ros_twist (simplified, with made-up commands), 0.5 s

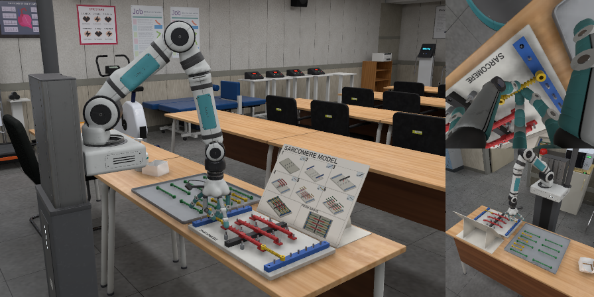R 406 -146 777, 1 1 -100, 99 10 1, 5, tips 0 -11 145, 111 -36 130, 6 9 145, -6 9 145, -112 -36 129. Base. Camera -332 -1441 1404, 50 83 -24, 86 -51 -1

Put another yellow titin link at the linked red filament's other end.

twist: {linear: {x: 0.000, y: 0.001, z: -0.017}, angular: {x: 0.00, y: 0.00, z: -0.02}}
gripper: {position: 0.017}
thumb: {thumb_x: 0.000, thumb_y: 0.000, thumb_z: 0.000}
index: {index_x: 0.000, index_y: 0.000, index_z: 0.000}
middle: {middle_x: 0.000, middle_y: 0.000, middle_z: 0.000}
ring: {ring_x: 0.000, ring_y: 0.000, ring_z: 0.000}
little: {little_x: 0.000, little_y: 0.000, little_z: 0.000}
cmd_vel: {linear: {x: 0.000, y: 0.000}, angular: {z: 0.000}}
